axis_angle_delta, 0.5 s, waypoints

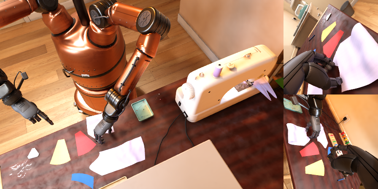R 553 126 913, 1 1 -100, 29 96 1, 0, tips 28 65 80, 24 92 102, 5 33 53, -8 32 49. L 485 332 753, 5 7 -100, -87 50 -1, 31, tips 12 -17 104, 18 -62 105, 4 -61 105, -11 -61 102. Camera 737 663 1635, -48 -24 -85, -35 93 -7

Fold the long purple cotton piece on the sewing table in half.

right position: -0.1 0.0 0.0; rotation: 0.55 -0.20 -0.81 0.4; thumb: 0.0 0.2 -0.1; index: 0.0 -0.1 0.1; middle: 0.0 0.0 0.0; ring: 0.0 0.0 0.0
left position: -0.1 -0.3 2.2; rotation: 0.14 -0.16 0.98 4.8; gripper: 4.5; thumb: 0.0 0.7 0.0; index: 0.0 -0.6 0.0; middle: 0.0 -0.7 0.0; ring: 0.0 -0.7 0.0
